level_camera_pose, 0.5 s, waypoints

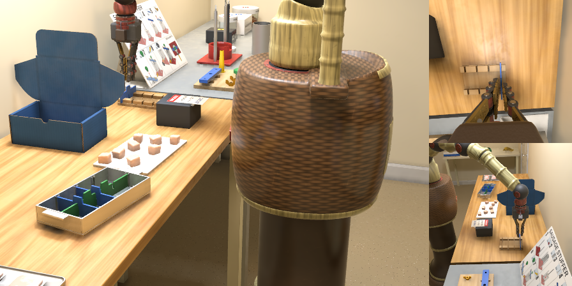R -288 578 2185, 0 100 1, -95 0 32, 8. Camera 673, 0 35 94, 100 -1 0
R428645796500600501405500532008

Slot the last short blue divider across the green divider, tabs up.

R428652797500600500405500532016
